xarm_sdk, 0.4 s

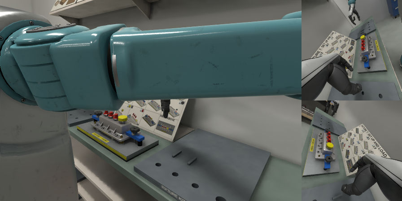R 424 -220 177, 0 1 -100, 84 55 0, 30, tips 15 16 124, 15 77 125, 7 44 74. L 491 272 174, 0 -1 -100, -40 92 -1, 30, tips 15 -16 124, 15 -78 125, 7 -44 74. Base. Camera -76 -456 355, 84 49 -25, 51 -86 4
right.set_servo_cartesian([424.1, -219.8, 177.4, 179.8, -0.5, 123.0])
right.set_gripper_position(262)
right.move_thumb(15.5, 15.9, 124.2)
right.move_index(15.3, 77.1, 125.2)
right.move_middle(6.5, 43.9, 74.1)
left.set_servo_cartesian([491.3, 272.2, 173.9, -179.7, -0.2, -156.7])
left.set_gripper_position(261)
left.move_thumb(15.3, -16.3, 124.3)
left.move_index(15.3, -77.8, 125.3)
left.move_middle(6.5, -43.9, 74.1)
base.move(0.0, 0.0, 0.0)

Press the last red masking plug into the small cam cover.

right.set_servo_cartesian([424.2, -222.6, 175.6, 179.9, -0.5, 123.1])
right.set_gripper_position(263)
right.move_thumb(15.6, 15.4, 124.3)
right.move_index(15.3, 77.0, 125.2)
right.move_middle(6.5, 43.9, 74.2)
left.set_servo_cartesian([491.5, 272.5, 173.7, -179.8, -0.2, -156.7])
left.set_gripper_position(260)
left.move_thumb(15.7, -16.4, 124.3)
left.move_index(14.6, -77.4, 125.1)
left.move_middle(6.5, -43.5, 73.7)
base.move(0.1, 0.1, 0.0)
